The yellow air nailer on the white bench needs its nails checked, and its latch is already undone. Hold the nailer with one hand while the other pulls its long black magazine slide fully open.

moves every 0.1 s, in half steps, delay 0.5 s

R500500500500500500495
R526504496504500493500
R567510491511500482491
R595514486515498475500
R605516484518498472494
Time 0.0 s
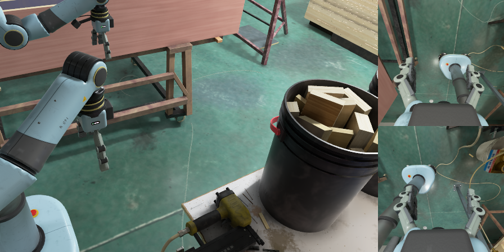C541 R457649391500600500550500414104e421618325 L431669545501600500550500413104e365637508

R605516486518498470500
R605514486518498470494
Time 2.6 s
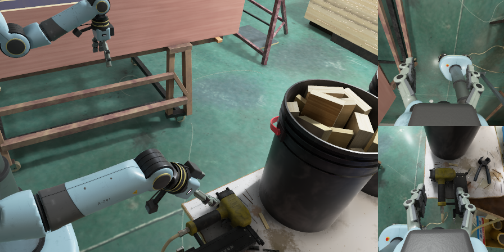C541 R528672382559572537554500416069e425624323 L431680545501600500550500413104e364647508

R500542500e501540498 L500542500e502544501
R498542499e501540498 L500542500e500544500
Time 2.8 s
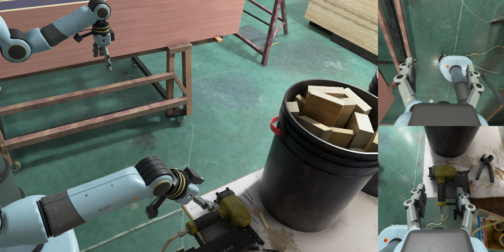C541 R528676382559572537554499416069e425628323 L431685545501600500550500413104e364652508

R498540499e503538497 L500540500e502544501
R500540500e503538497 L500540500e502544501
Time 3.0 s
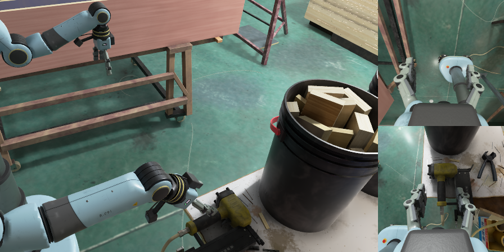C541 R528681382559572537554499416069e425632323 L430689545501600500550500413104e364657508

R500536500e503534495 L500536500e502544501
R500526500e506526491 L500526500e503540503
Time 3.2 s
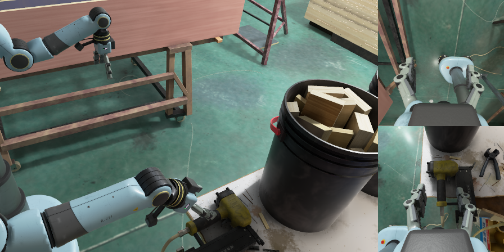C541 R528685382559572537554499416069e425636323 L431694545500600500550500413104e364661508

R500512500 L500512500e503524503
hold
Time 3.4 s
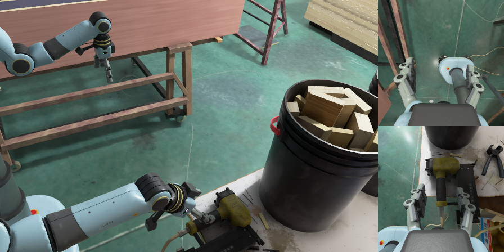C541 R528690382559572537554499416069e425640322 L431698545501600500550500413104e364666508

hold
hold
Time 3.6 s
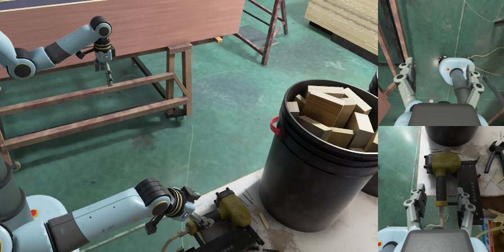C541 R528694382559572537554499416069e426644322 L431702545500600500550500413104e364670508

hold
R501514504506500493500
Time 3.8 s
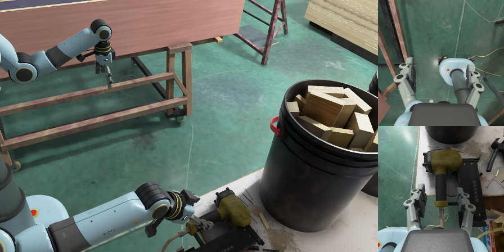C541 R528696382559572537554500416069e426646321 L431704545501600500550500413104e365674508

R506530508509500488500
R515546514513500483500
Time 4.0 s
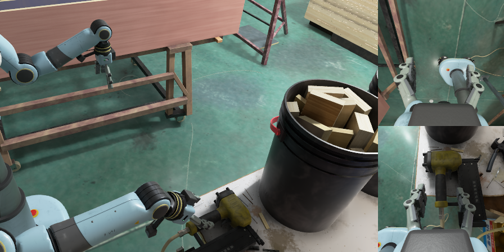C541 R528695382559572537554499416069e426646321 L431704545501600500550500413104e365673508

R526550519513500481500
R528546520511500482500
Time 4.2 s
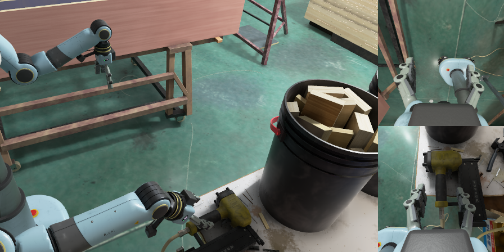C541 R528695382559572537554499416069e426646321 L431704545501600500550500413104e365673508

R523538516508500486500
R515526512505500489500
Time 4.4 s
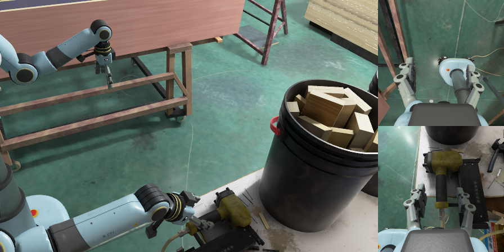C541 R528698383561568539554500416069e424649322 L431704545501600500550500413104e365673508

R510516509
R505506503501502496500
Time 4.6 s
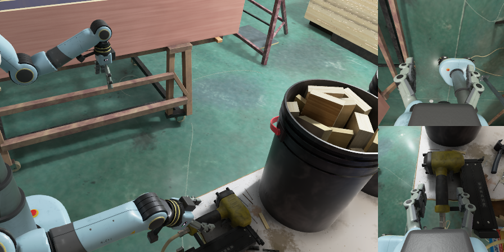C541 R531703385566562543554501416069e423655327 L431704545501600500550500413104e365673508

R502504501
hold
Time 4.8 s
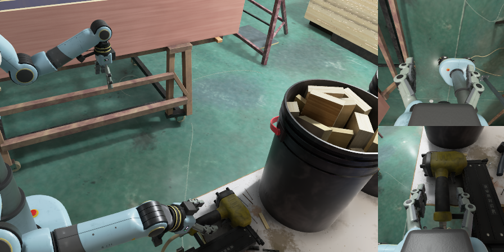C541 R534707387569557545554501416069e422660332 L431704545501600500550500413104e365673508

R500500500500500500460
R500498500500500500460
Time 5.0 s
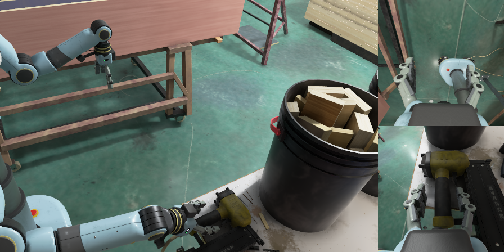C541 R535709387570555545554500416069e422662335 L431704545501600500550500413104e365673508

R500498500500500500460
R500500500500500500460
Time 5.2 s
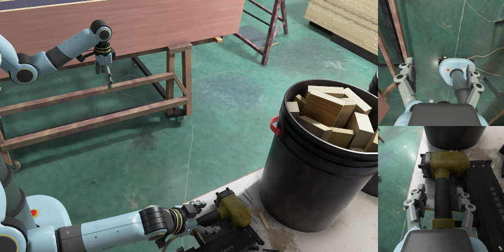C541 R535710388571554545553500416069e422662335 L431704545501600500550500413104e365673508

R500500500500500500460
R499500502502500501463
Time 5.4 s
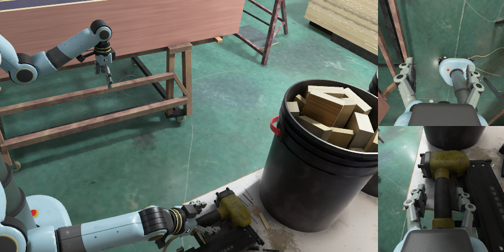C541 R535710388571554545553500416069e422662335 L431704545501600500550500413104e365673508

hold
hold
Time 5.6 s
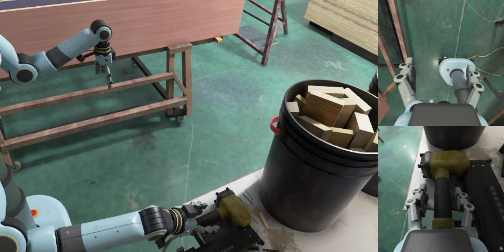C541 R535710387571555545553500415050e422662335 L431704545501600500550500413104e365673508

hold
hold
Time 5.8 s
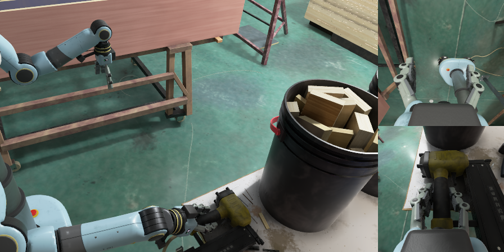C541 R536710387571555545553500415036e422662335 L431704544501600500550500413104e365673508

hold
R499492502507500504500 L507498496499502496500
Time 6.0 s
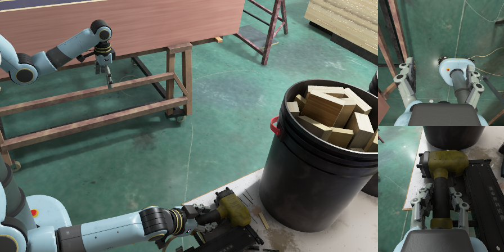C541 R536710387571555545553500415036e422662335 L431704545501600500550500413104e365673508

R500484500514500510500 L515496490496504491496
R501474498522500518500 L525494482493506486500
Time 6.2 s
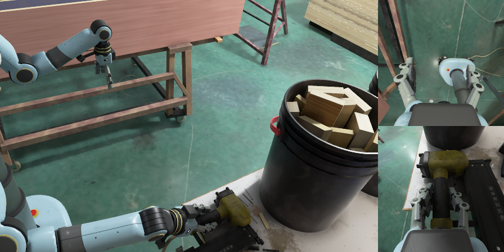C541 R536710387571555545553500415036e422662335 L431704545501600500550500413104e365673508

R501462496528502520500 L530492479492508483494
R503454495533504517500 L535490476492510481500
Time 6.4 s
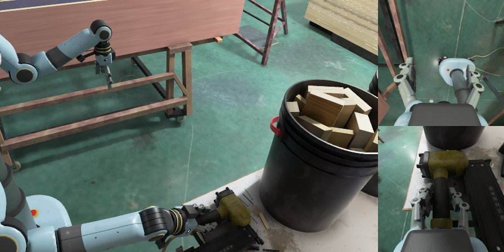C541 R536710387571555545553500415036e422662335 L431704545501600500550500413104e365673508

R503452495534508513500 L535490476493510480500
R504442493535508509500 L535490476491510479500
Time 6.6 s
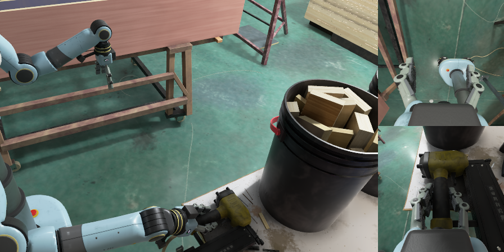C541 R536709387569556547553505416036e423661334 L432704544503600499549497413103e365674508

R502440492533510507500 L533492476491510479495
R502438494530512510500 L533492476491510479500
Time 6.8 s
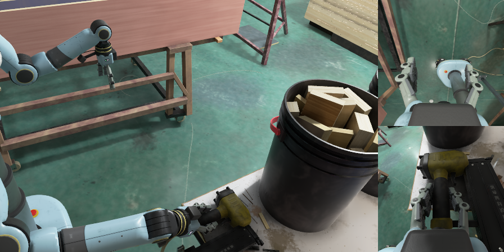C541 R536707387563557552552518417036e425658333 L436703541509600496546492412097e365674507

R501440498525514515500 L533492476493510480497
R502434501522514520500 L533490476492510481500
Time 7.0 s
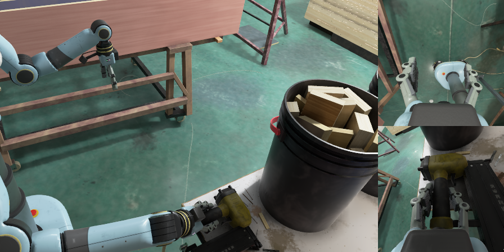C541 R536703386561555558549532419036e427656331 L440702539515599493542487410097e365674507

R498434506519516524500 L533490476491510481497
R497436526519516524500 L533490476491510479500
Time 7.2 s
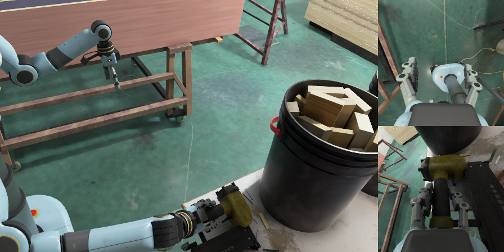C541 R537697385560550562544544422036e427653328 L444701536522597489537481409092e366674506

R499450551518518519500 L533490478491510479500
R497456574520524509500 L533490478491508479500
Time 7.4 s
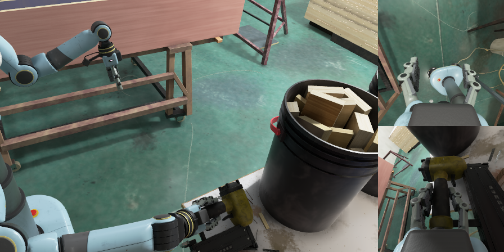C541 R537692385560549563536554424036e428650325 L447701534528595486532477408089e366674506

R496462586520528501500 L535490478491508479495
R495466598520530495500 L533490476493510480500
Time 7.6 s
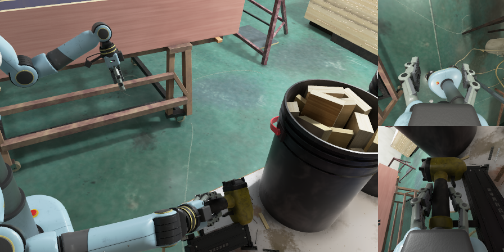C541 R537686385559551563526562426035e429645323 L451700531534592482527472408086e366674505

R495476606518528494500 L533488476493510480497
R498480611518528494500 L533488476491510481500
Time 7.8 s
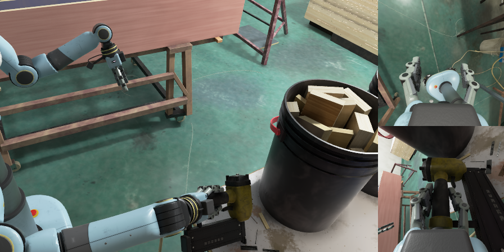C541 R537682390558553562515568428036e431645324 L455699528540589478522467408086e366674505

R499480612519528497500 L533490478491510481500
R504480611518528496500 L533488478491510479497
